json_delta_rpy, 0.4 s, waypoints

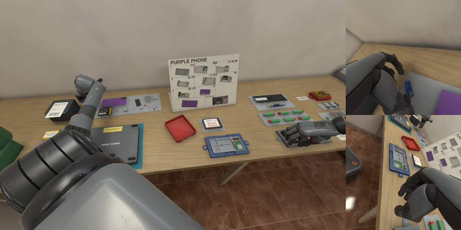R 650 -221 100, 0 -1 -100, -24 97 -1, 21, tips 17 28 124, 25 66 125, 6 66 125, -14 66 121. L 298 840 21, 0 1 -100, 18 -98 -1, 28, tips 17 -16 108, 27 -77 109, 6 -44 75, -13 -40 66. Base. Head 36 49. Camera 113 46 605, 53 38 -76, 59 -81 0

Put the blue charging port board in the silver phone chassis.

{"right": {"position": {"x": 0.1, "y": -0.1, "z": -0.1}, "thumb": {"thumb_x": 0.2, "thumb_y": 0.7, "thumb_z": 0.1}, "index": {"index_x": -0.3, "index_y": -0.2, "index_z": 0.2}, "ring": {"ring_x": -0.4, "ring_y": -0.1, "ring_z": 0.0}}, "left": {"position": {"x": -1.1, "y": -2.0, "z": -23.5}, "rotation": {"roll": -0.1, "pitch": 0.0, "yaw": -0.7}, "thumb": {"thumb_x": 0.1, "thumb_y": 0.2, "thumb_z": 0.0}, "index": {"index_x": 0.6, "index_y": 0.0, "index_z": 0.0}, "middle": {"middle_x": 0.0, "middle_y": 0.0, "middle_z": -0.1}, "ring": {"ring_x": 0.0, "ring_y": 0.0, "ring_z": -0.1}}, "head": {"pan": -0.1, "tilt": 0.0}}
